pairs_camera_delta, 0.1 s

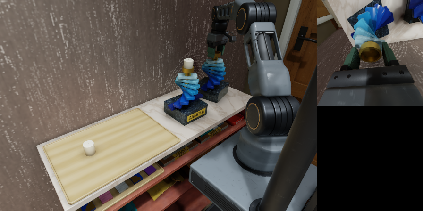R 291 -266 1079, 1 85 53, -80 32 -51, 58. Base. Camera 581, -1 -85 -53

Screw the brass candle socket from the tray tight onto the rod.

position x=+0 y=+0 z=+0 rotation rx=-0.2 ry=-24.0 rz=-14.9 | base forward=+0 left=+0 turn_left=+0.0
